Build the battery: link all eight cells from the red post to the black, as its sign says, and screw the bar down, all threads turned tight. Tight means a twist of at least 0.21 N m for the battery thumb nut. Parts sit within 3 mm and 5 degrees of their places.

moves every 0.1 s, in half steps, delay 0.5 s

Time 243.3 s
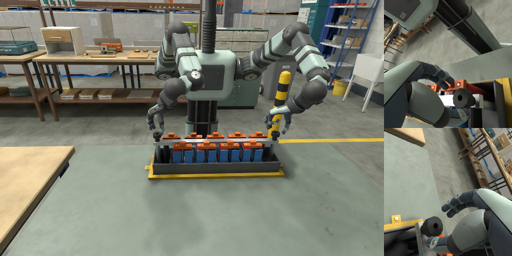C529 R469600429500600500432500574044t512511604i520568606m506568605r492534555e487522469 L583600435500600500568500427044t513489604i520433605m505432605r491466555e600521478

R460500524500430500500 L532498528500430500500
R460500526500430500500 L534498530500430500500
R460500528500430500500 L534498530500430500500e529488576
R462500526500432500500 L532500530500432500500e499478558
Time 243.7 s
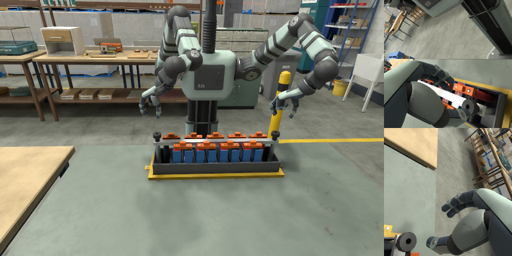C529 R464587433499600500411499545044t512511604i520568606m506568605r492534555e488510481 L588587439500600499589500455044t513489604i520433605m505432605r491466555e609514491

R466500522498442500500 L528500526500442500500e454464522
R470502516500452500500e412496531 L522498518500452500500e438464499
R472502512502456500500e358518509 L518498514500458500500e444472492
R472502514500454500500e322546504 L518498516500456500500e446476494
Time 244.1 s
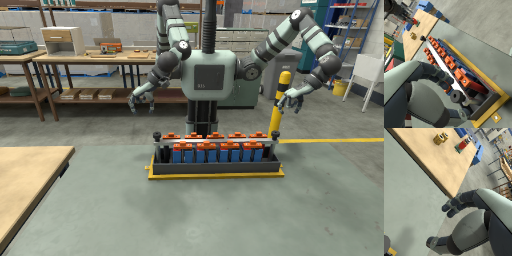C529 R456587438500600500400500492044t512511604i520568606m506568605r492534555e477499495 L596587445500600500600500508044t513489604i520433605m505432605r491466555e615509507

R470500518500450500500e318576508 L522498522500450500500e446478496
R474498520500458500500e354582509 L520498522500458500500e456484498
R484500514498474500500e414562505 L514498516500474500500e472492496
R496500506500486502500e460534500 L510500508500486500500e486498494
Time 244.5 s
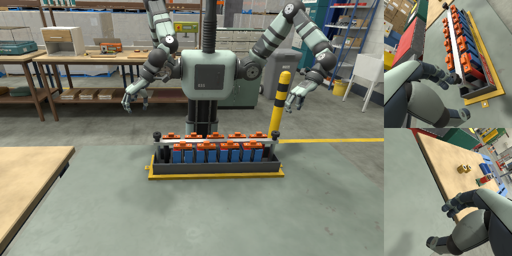C529 R449587443500600500413500451044t512511604i520568606m506568605r492534555e461495506 L603587450500600499587501549044t513489604i520433605m505432605r491466555e609502515

R502500502
hold
L502500502
hold
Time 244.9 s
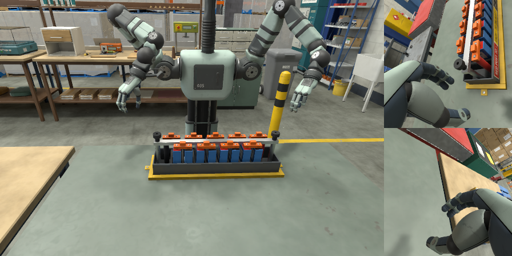C529 R443587446501600499433500426044t512511604i520568606m506568605r492534555e425509508 L607587454500600499567500574044t513489604i520433605m505432605r491466555e598497515

hold
hold
R504498502
hold
